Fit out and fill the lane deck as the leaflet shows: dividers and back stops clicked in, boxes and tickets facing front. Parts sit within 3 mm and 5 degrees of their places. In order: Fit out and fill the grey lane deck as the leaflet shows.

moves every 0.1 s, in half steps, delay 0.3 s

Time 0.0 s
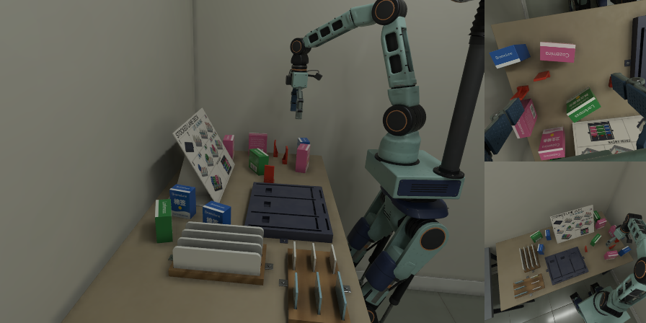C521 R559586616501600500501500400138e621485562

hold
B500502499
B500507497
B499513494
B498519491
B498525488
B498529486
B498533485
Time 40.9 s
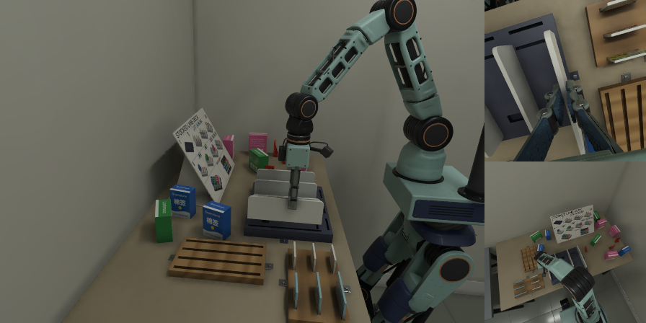C521 R539621477499600500488500401007e598491502

hold
hold
hold
hold
R500504502
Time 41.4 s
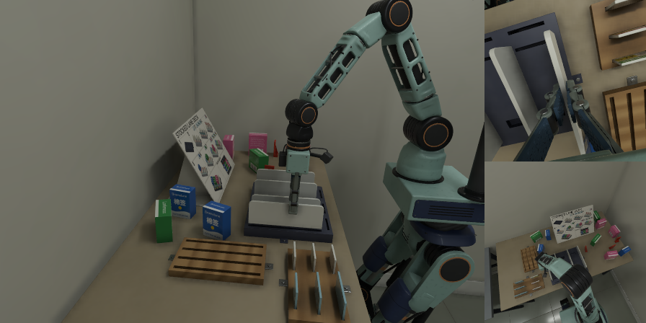C521 R539624477500600500489500401007e597492502

R500508502
R500510502
R500510500
R502512500
R500512500
R500510500
R500510500
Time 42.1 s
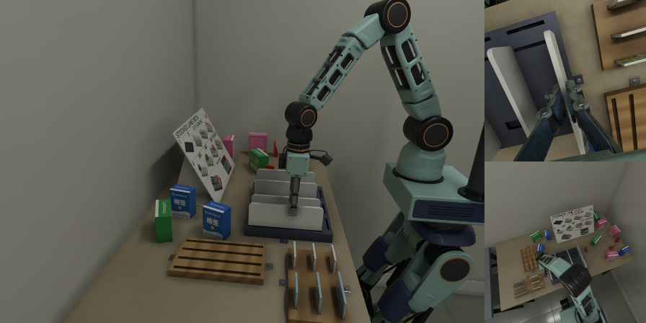C521 R539626477500600500489500401007e595493501

R500510500
R500510500
R500512500
R500516500
R500520500
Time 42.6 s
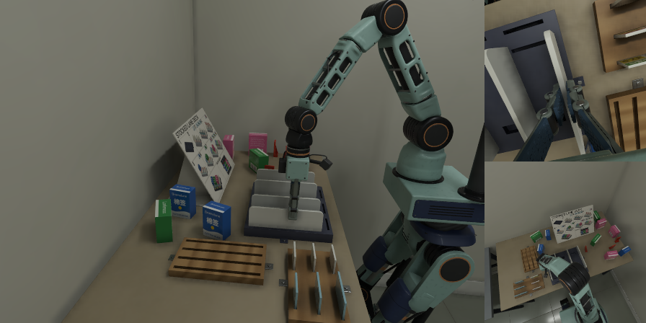C521 R539629477500600500489500401007e594494501

R500520500500500500500
R498500500
hold
hold
hold
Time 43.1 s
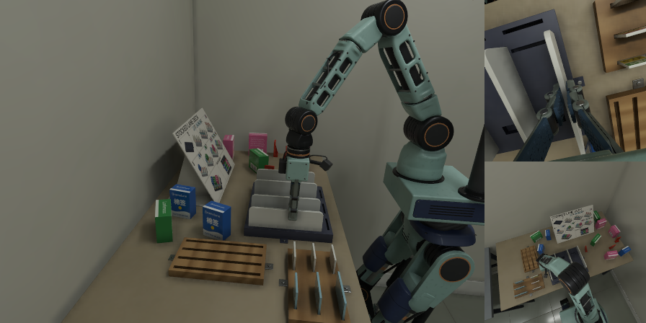C521 R539629477499600500489500401007e594494501

hold
hold
R500502500500500500513
hold
hold
hold
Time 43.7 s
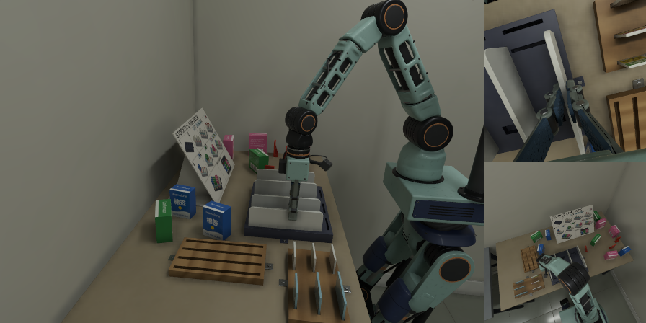C521 R539629477499600500489500401007e594494501

hold
hold
R500482500
R500464498
R501448494500504500500
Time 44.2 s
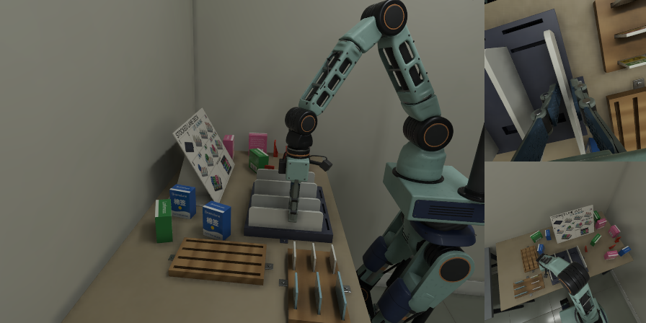C521 R539629477499600500489500401020e593494501

R500440484500510500500
R504448447500532500500
R508468411500556498500
R507490386500570498500
R508506382500576498500
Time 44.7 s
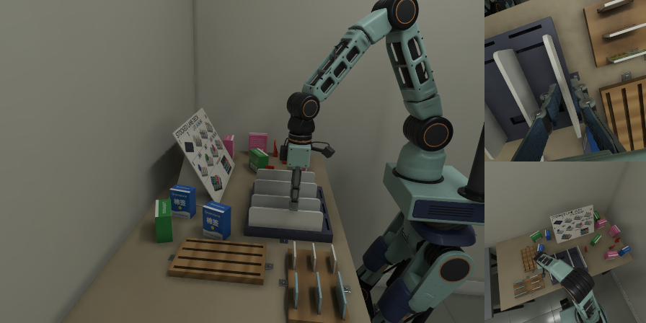C521 R539616472499600500477500403020e602490499

R508514380500578500500
R508518378498578500500
R508520376498578500500
R508520380498578500500
R509520384498574500500
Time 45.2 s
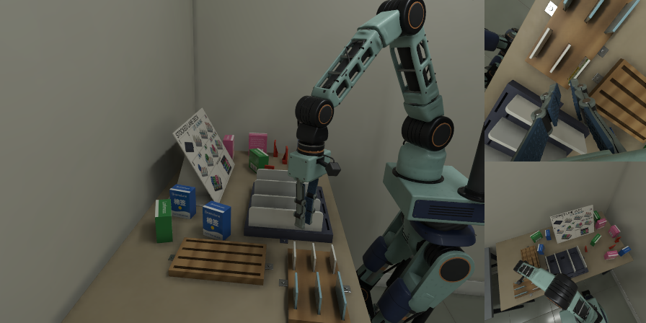C521 R541617440500600501420500440020e598494482

R508518392498570500500
R506514413500556500500
R505510437498540500500
R504506465498522500500
R499502488498508502500
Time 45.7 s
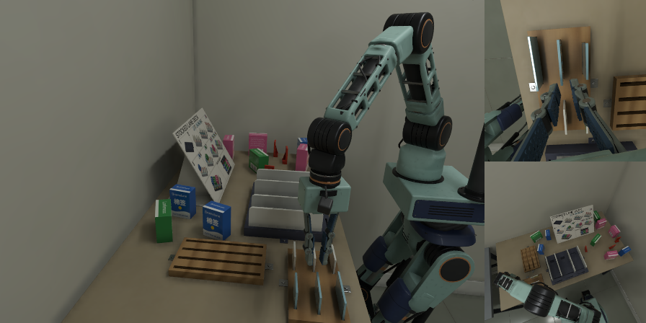C521 R543622411500600501400500501020e596505462

hold
hold
R502500500500500500500
hold
R500500500
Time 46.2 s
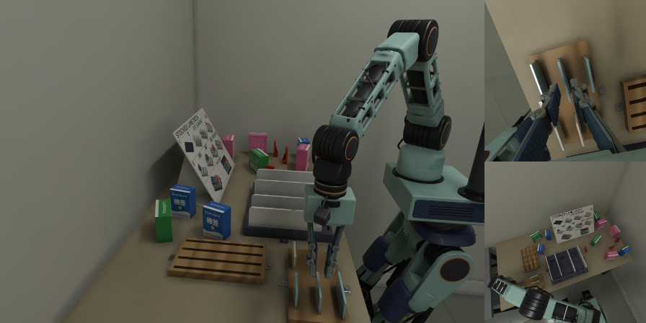C521 R544623406500600500401500511020e596506459

hold
R500512502
R500526502
R498540502
R498548500500498500500e479520492
R500548500
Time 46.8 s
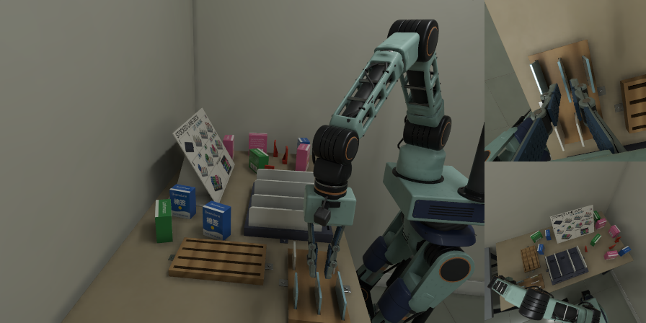C521 R544624406500600500401500512020e596507458

R498538500
R500522500
R500510500
hold
hold
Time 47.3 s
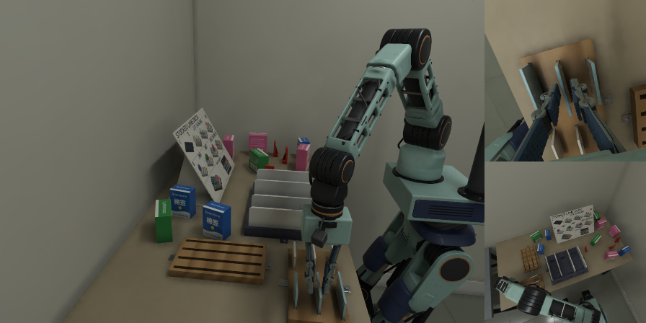C521 R544636406500600501401500511020e592512456

R500500500500500500480
hold
hold
hold
hold
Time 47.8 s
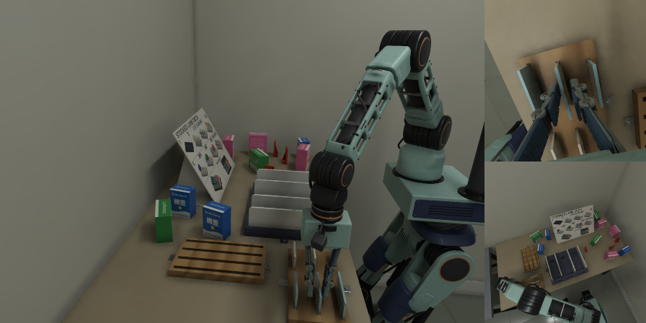C521 R544636406500600500401500511014e592512456

hold
hold
hold
R500484500
R500468500
R500454500
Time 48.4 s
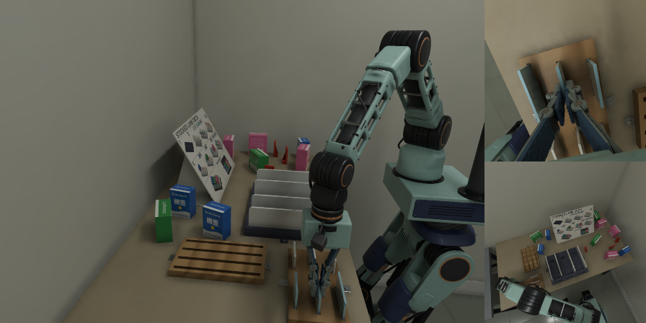C521 R544636406500600500401500511004e592512456

R500448504
R505446522
R508450547
R513458579
R516468603
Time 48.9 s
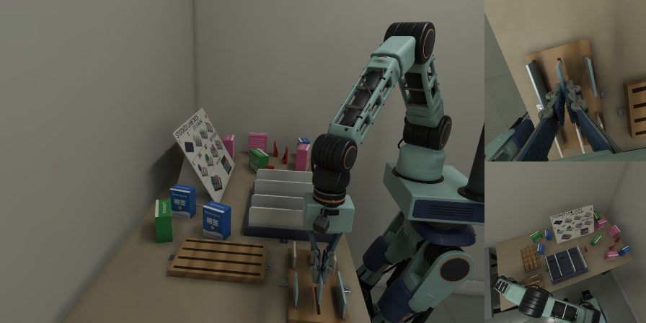C521 R544625408500600500401500511004e596506460

R519472613
R519472615
R519470615
R519470615
R519472615
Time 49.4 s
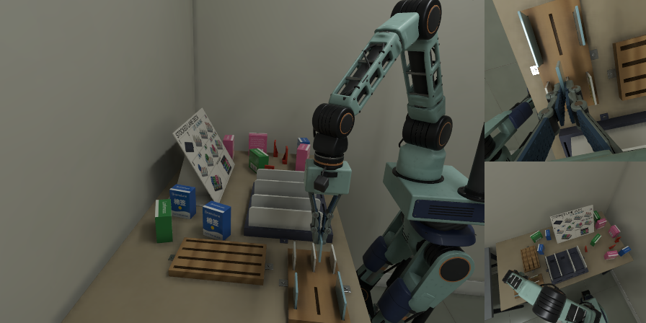C521 R548615435499600500401499511004e605492477

R517472615
R517470615
R517472613
R510474604
R497474597
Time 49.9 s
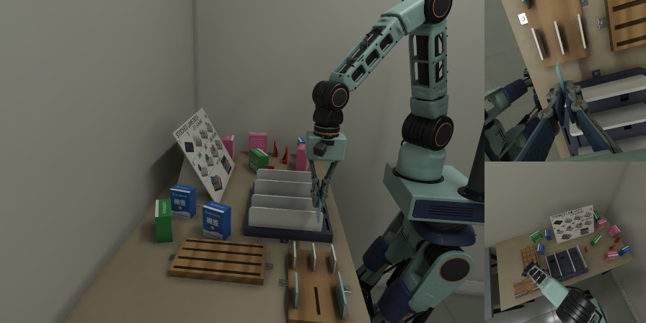C521 R554607466500600499401500511004e618484493

R479474599
R468472606502502500500
R471472612
R479474613
R489476614
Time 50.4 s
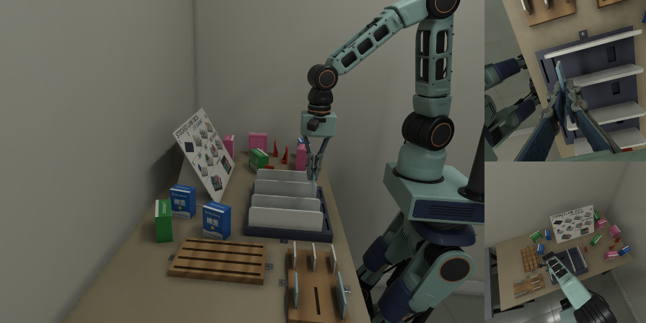C521 R552600494500600499401500511004e625482501

R501476611
R528476601
R553478589
R563484573504500502500
R561494559
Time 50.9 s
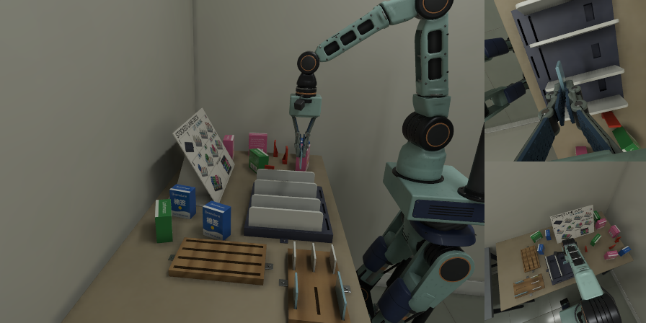C521 R551593524500600499401501512004e627481506

R547526543
R531560527
R516580514
R507584505
R502578500
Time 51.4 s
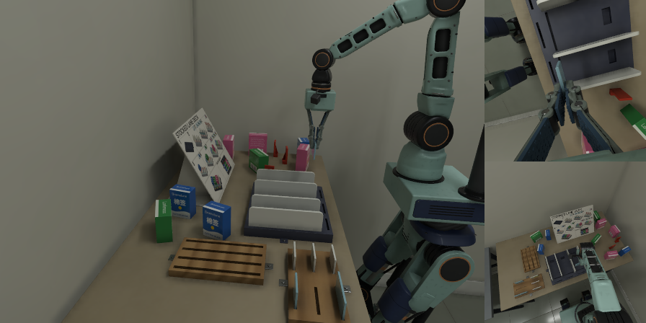C521 R565597539500600500401500511004e634481507

R500572500
R500568500
R500566500
R500556500
R500540500
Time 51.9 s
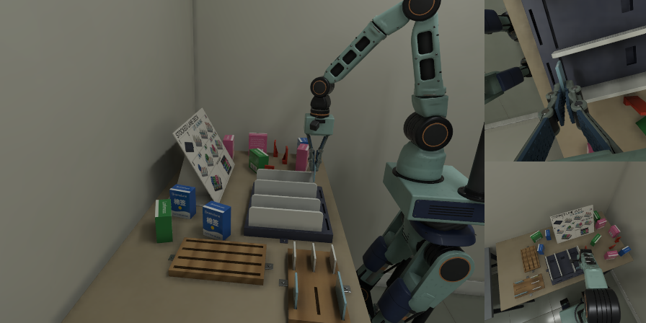C521 R566618539500600501401500511004e617484509

R500522500
R500510500
hold
hold
R500500500
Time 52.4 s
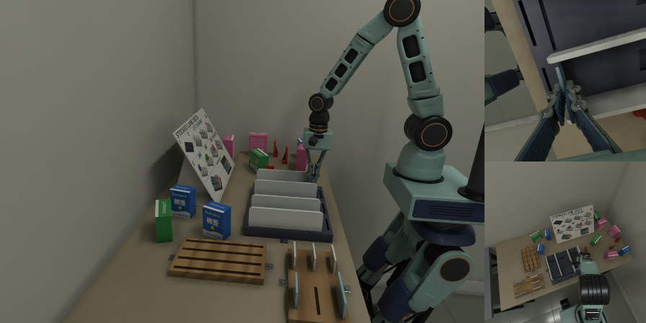C521 R566628539500600501401500511004e609486510

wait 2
R502504500
R504508500
R504510500
R502510500
R500512500
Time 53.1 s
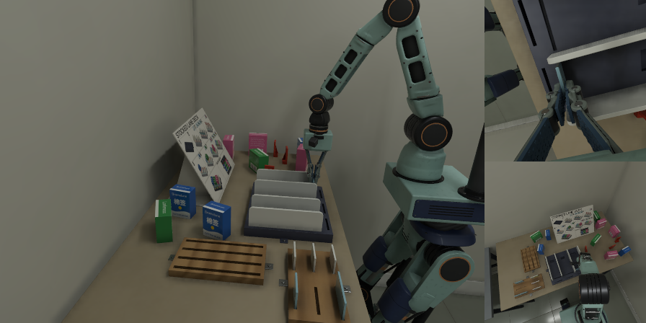C521 R567629539500600501401500511004e608487510

R500512500
R500512500
R500510500
R500510500
R500512500
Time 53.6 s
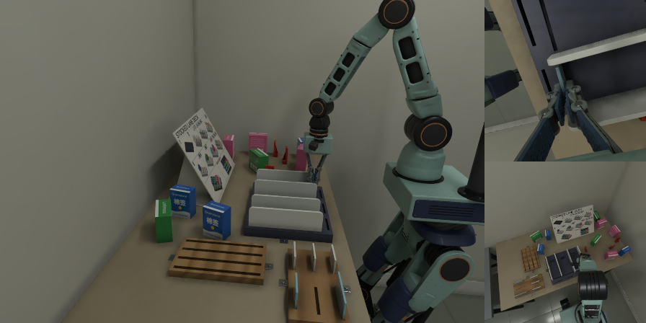C521 R567632539500600501401500511004e605488511

R500500500
hold
hold
hold
hold
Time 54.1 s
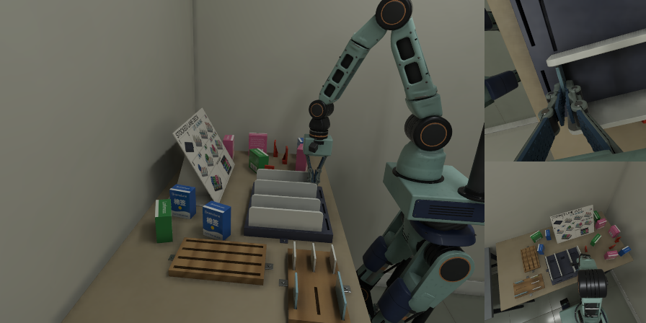C521 R567633539500600501401500511004e605488512

hold
R500500500500500500511
hold
hold
hold
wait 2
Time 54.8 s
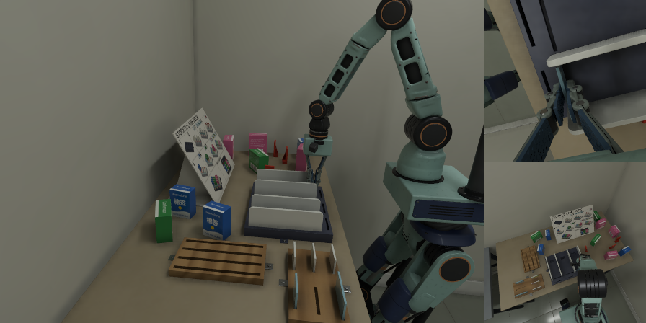C521 R567633539500600501401500511017e604488512

hold
hold
R500486500
R500468500
R500446496
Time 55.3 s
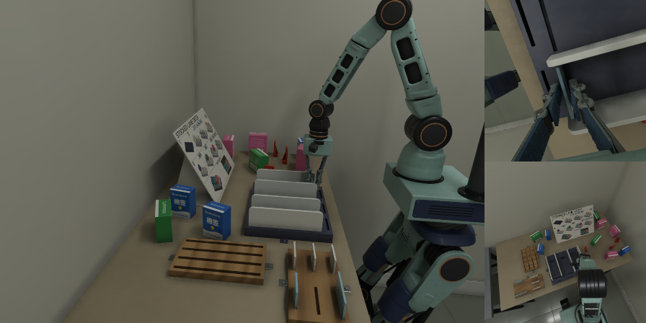C521 R567633539500600501401500511017e604488512

R499430490
R497428470
R494436446
R479454426
R466472413
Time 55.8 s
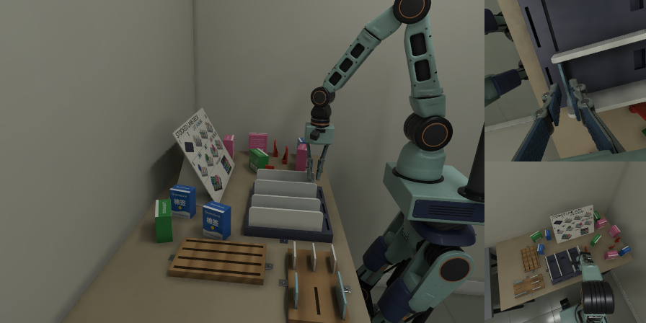C521 R566618536499600501401499511017e619483508

R468488401
R481498387
R498506381
R509510384
R513512388
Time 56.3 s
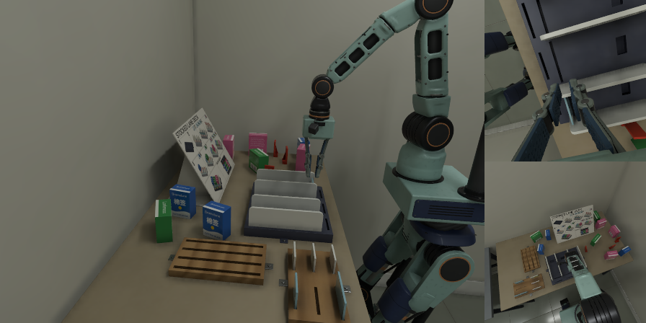C521 R560611512500600502401500511017e625482503

R512512392
R505512391496500498500
R497512386496500498503
R492514382
R490514382
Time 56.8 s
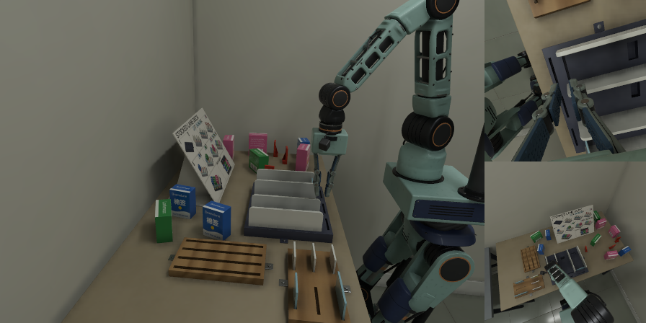C521 R562614481500600502401500511017e622482497

R491514384
R491512384
R491512384
R493512384
R490514382
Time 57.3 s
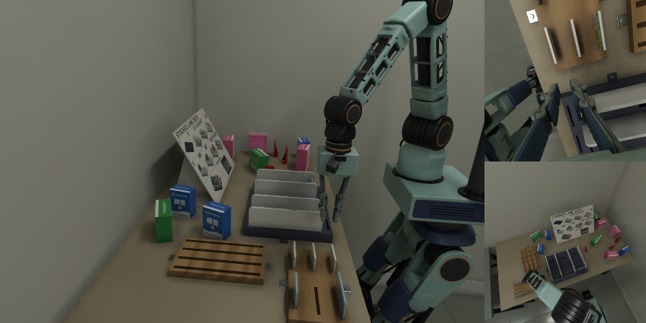C521 R560618450500600501401500511020e612487484

R491512384
R491512390
R492510398
R493508420
R496506444
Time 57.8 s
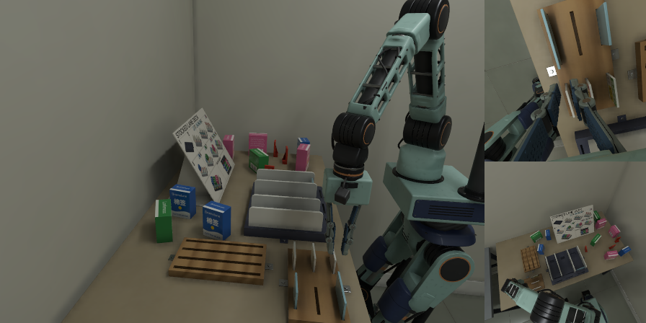C521 R557621418500600501401500511020e605497467

R497504470
R499502488
R500500498
hold
hold
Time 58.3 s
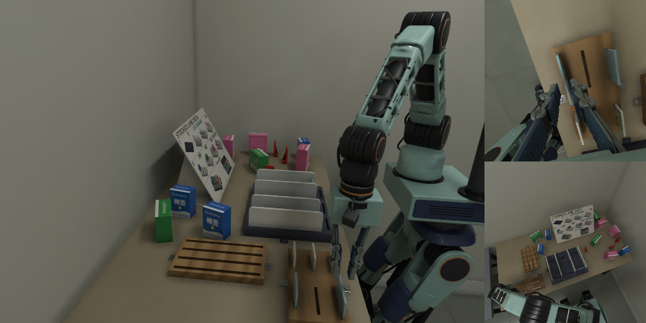C521 R556622405500600501401500511020e603502459

hold
R500512500
R500526502
R498542502
R498552502
R500550502
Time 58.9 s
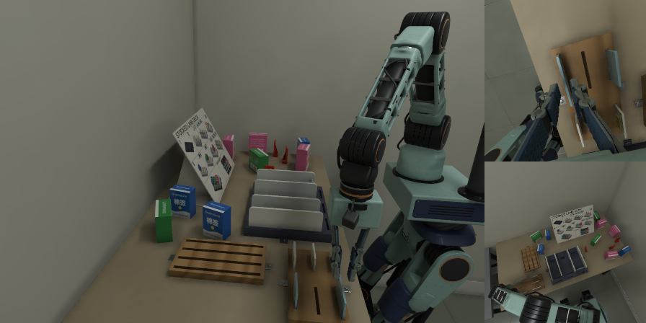C521 R556625405500600501401500511020e602503459

R500538500
R500522500
R500510498
hold
R500500500
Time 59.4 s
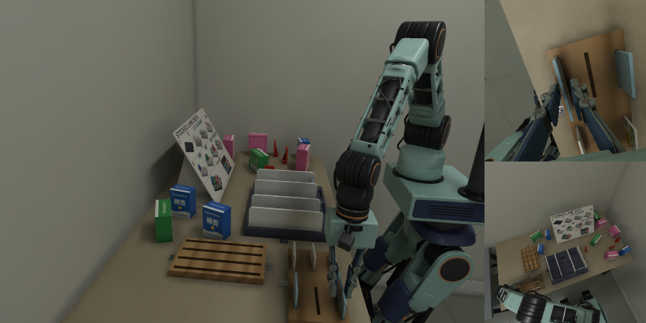C521 R556636405500600501401500511020e599508455

R500500500500500500480
hold
R500500500
hold
hold
hold
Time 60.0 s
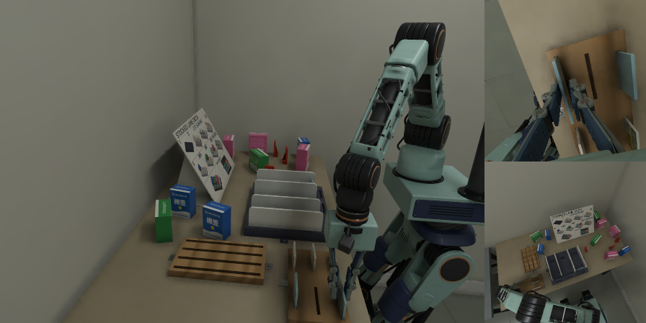C521 R556636405500600501401500511007e599508455

hold
hold
hold
Re509500493
Re516500486
R498494500e520498486
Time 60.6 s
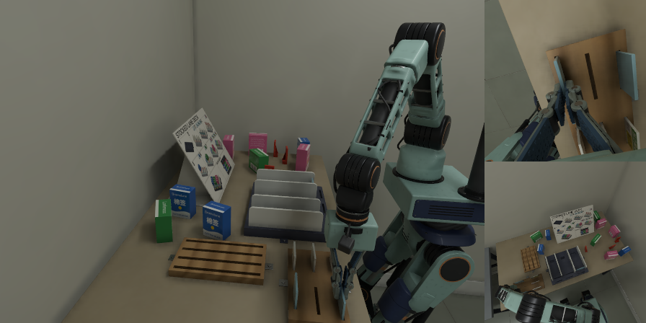C521 R556636405500600501401500511004e598508455

R498480500e523490493
R498464500e521482506
R500450500e518478516
R502442500e518476520
R502436502
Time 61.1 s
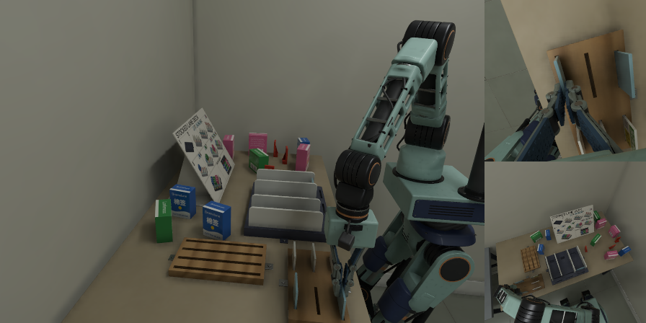C521 R556632405500600500401500511004e603506453

R502436514
R503442542
R504450572
R505458598
R505466614
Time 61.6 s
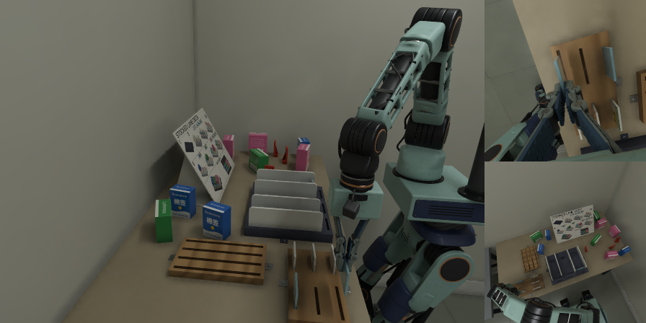C521 R556616409499600500401499511004e609498461

R506470620
R508472620
R508472620
R508470618
R505472610
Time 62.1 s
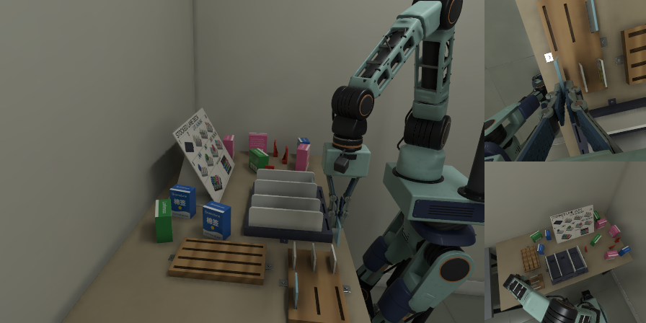C521 R558606439499600500401500512004e618486481

R498474603
R479474595
R462474593
R459474593
R474474602
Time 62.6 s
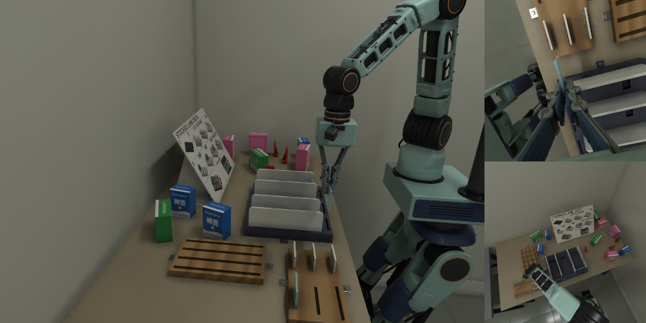C521 R558599468500600500401500511004e627482496

R505474608502500502500
R531476607
R542478600
R538494582
R531528561
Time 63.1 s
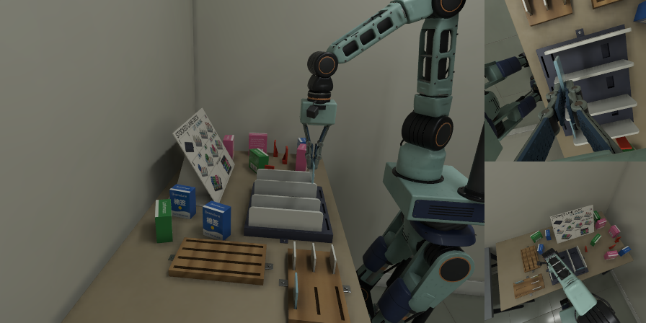C521 R555592496500600500401500512004e633481503

R521560538
R510582519
R503586506
R502580502
R502574502
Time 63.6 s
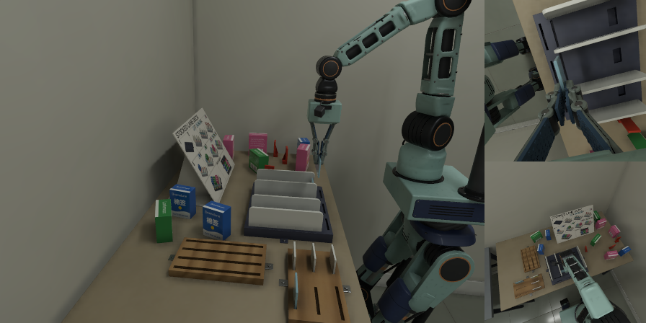C521 R563602510500600500401500511004e634481505

R500570500
R500566500
R500552500
R500536500
R500520500
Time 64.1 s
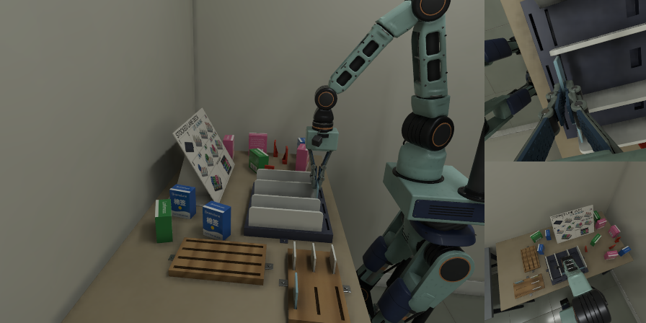C521 R563622511500600501401500511004e617484499

R500508500
hold
hold
R500502500
R502506502
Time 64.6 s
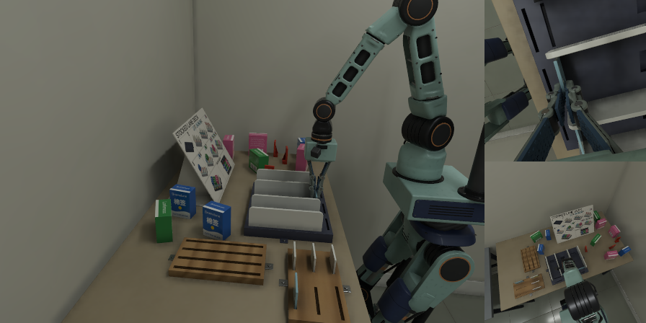C521 R563628511500600500401500511004e611485498

R504508502
R504510502
R502510500
R500512500
R500512502
R500512500
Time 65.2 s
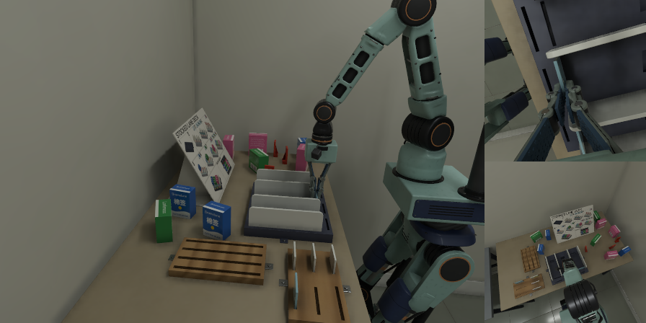C521 R563630511500600500401500511004e610486498

R500510500
R500510500
R500512500
R500510500
R500500500
